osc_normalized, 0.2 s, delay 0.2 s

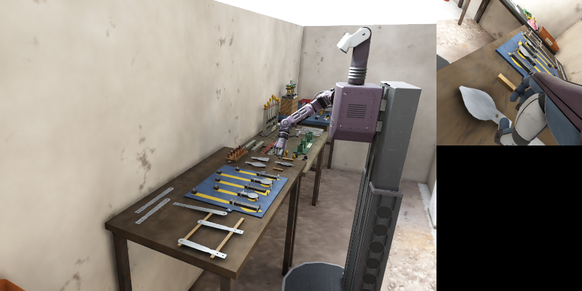R 337 -288 860, 1 5 -100, 19 98 5, 18, tips 13 18 91, 14 60 91, 5 36 62, -9 34 55, -18 32 50. Base. Camera 243 1307 1462, 27 -91 -32, -96 -29 1

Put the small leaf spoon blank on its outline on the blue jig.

[0.003, 0.001, -0.039, 0.000, 0.000, 0.000, 0.56, 0.000, 0.000, 0.000, 0.000, 0.000, 0.000, 0.000, 0.000, 0.000, 0.000, 0.000, 0.000, 0.000, 0.000, 0.000, 0.000, 0.000, 0.000]
